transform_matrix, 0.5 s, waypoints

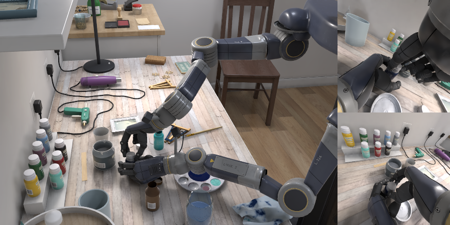R 662 -14 76, 24 24 -94, 70 -71 0, 22, tips 15 29 124, 26 67 125, 6 65 124, -10 43 56, -22 42 51. L 675 -25 35, 55 -73 -40, -82 -57 -9, 39, tips 15 -19 124, 24 -74 125, 7 -73 125, -10 -40 66, -21 -39 60. Camera 693 847 768, -14 -84 -53, -99 16 2
right matrix: 0.667 0.705 0.242 0.662 0.661 -0.710 0.244 -0.014 0.344 -0.003 -0.939 0.076; gripper: 0.022; thumb: 0.015 0.029 0.124; index: 0.026 0.067 0.125; middle: 0.006 0.065 0.124; ring: -0.010 0.043 0.056; little: -0.022 0.042 0.051
left matrix: 0.166 -0.817 0.553 0.675 -0.379 -0.570 -0.729 -0.025 0.910 -0.088 -0.404 0.035; gripper: 0.039; thumb: 0.015 -0.019 0.124; index: 0.024 -0.074 0.125; middle: 0.007 -0.073 0.125; ring: -0.010 -0.040 0.066; little: -0.021 -0.039 0.060

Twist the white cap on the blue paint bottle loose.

right matrix: 0.667 0.705 0.242 0.662 0.661 -0.709 0.244 -0.014 0.344 -0.003 -0.939 0.075; gripper: 0.005; thumb: 0.021 0.067 0.106; index: 0.020 0.044 0.116; middle: 0.005 0.047 0.116; ring: -0.011 0.043 0.055; little: -0.021 0.042 0.052
left matrix: 0.167 -0.817 0.552 0.675 -0.379 -0.570 -0.729 -0.026 0.910 -0.088 -0.405 0.035; gripper: 0.027; thumb: 0.015 -0.027 0.124; index: 0.024 -0.067 0.125; middle: 0.006 -0.070 0.125; little: -0.021 -0.039 0.059
